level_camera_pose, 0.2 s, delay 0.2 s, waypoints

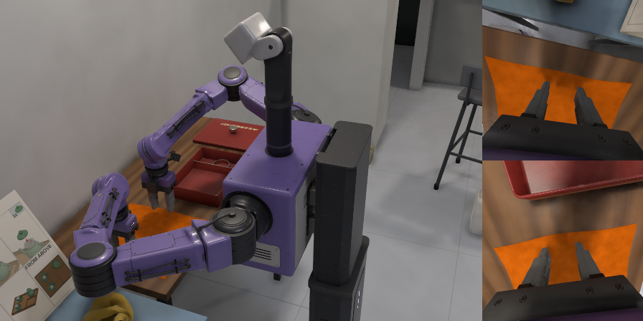R -289 987 1340, 0 100 0, 93 0 -37, 45. L -372 987 1136, 0 100 0, -93 0 37, 45. Base. Camera 1803, -2 53 85, 100 5 0
R428747585500600500593500463045 L407747534500600500407500537045 B500500500

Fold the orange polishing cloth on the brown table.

R428752585500600500593500464045 L407752534500600500407500536045
